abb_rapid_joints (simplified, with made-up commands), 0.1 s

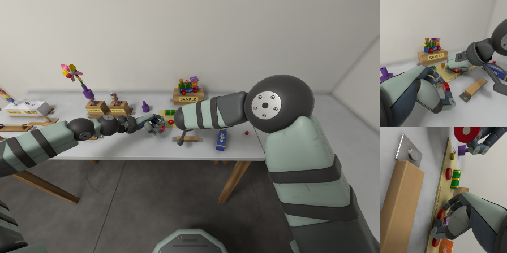R joints 129 -11 41 90 43 12 -40, 600 -7 5, 39 -48 -78, 78 63 1, 16, tips 13 18 91, 14 56 92, 5 36 62, -8 34 56. L joints 107 61 66 108 14 -13 -32, 522 111 42, -14 -76 -63, -96 26 -10, 13, tips 14 -21 91, 15 -56 92, 6 -38 53, -8 -35 47. Torso joints 541. Base. Head 0 47. Camera 134 2 474, 68 0 -73, 0 -100 0
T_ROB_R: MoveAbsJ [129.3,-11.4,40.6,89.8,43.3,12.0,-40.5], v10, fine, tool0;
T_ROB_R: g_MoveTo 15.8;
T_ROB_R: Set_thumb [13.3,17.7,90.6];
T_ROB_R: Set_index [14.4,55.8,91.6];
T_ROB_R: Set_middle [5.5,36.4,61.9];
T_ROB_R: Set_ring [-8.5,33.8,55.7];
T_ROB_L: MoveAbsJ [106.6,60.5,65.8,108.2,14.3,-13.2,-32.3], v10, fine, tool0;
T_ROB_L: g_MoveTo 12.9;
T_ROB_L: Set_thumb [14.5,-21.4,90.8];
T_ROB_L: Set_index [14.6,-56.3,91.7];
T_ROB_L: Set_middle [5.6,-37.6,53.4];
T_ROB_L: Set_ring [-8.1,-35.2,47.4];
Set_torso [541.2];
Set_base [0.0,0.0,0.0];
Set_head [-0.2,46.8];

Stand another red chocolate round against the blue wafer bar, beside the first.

T_ROB_R: MoveAbsJ [129.2,-11.4,40.5,89.9,43.4,11.9,-40.5], v20, fine, tool0;
T_ROB_R: g_MoveTo 0.0;
T_ROB_R: Set_thumb [14.3,25.7,88.6];
T_ROB_R: Set_index [15.4,49.8,88.6];
T_ROB_R: Set_middle [5.5,36.4,59.9];
T_ROB_R: Set_ring [-8.5,33.8,52.7];
T_ROB_L: g_MoveTo 0.0;
T_ROB_L: Set_thumb [14.5,-24.5,89.6];
T_ROB_L: Set_index [15.3,-52.1,89.9];
T_ROB_L: Set_middle [5.6,-37.7,53.4];
T_ROB_L: Set_ring [-8.1,-35.3,47.4];
